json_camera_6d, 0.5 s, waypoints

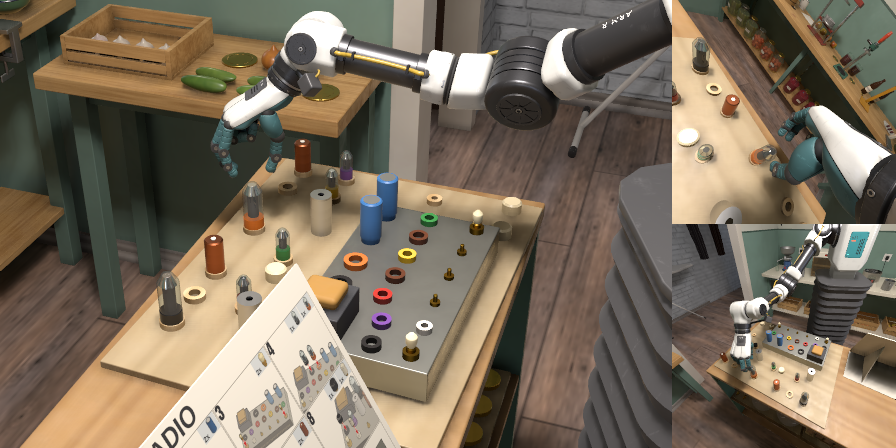R -129 -89 1552, 0 85 53, -100 5 -8, 42, tips 14 18 124, 24 75 125, 6 75 125, -10 40 66, -21 39 60. Base. Camera 882, 0 -85 -53
{"arm": {"position": [-0.129, -0.089, 1.552], "rotation": [0.095, 0.532, -0.841, -0.995, 0.052, -0.080], "gripper": 0.042, "thumb": [0.014, 0.018, 0.124], "index": [0.024, 0.075, 0.125], "middle": [0.006, 0.075, 0.125], "ring": [-0.010, 0.040, 0.066], "little": [-0.021, 0.039, 0.060]}, "base": [0.000, 0.000, 0.000]}

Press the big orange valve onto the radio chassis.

{"arm": {"position": [-0.131, -0.088, 1.554], "rotation": [0.095, 0.531, -0.842, -0.996, 0.052, -0.079], "gripper": 0.042, "thumb": [0.015, 0.018, 0.124], "index": [0.024, 0.075, 0.125], "middle": [0.006, 0.075, 0.125], "ring": [-0.010, 0.040, 0.066], "little": [-0.021, 0.039, 0.060]}, "base": [0.000, 0.000, 0.000]}
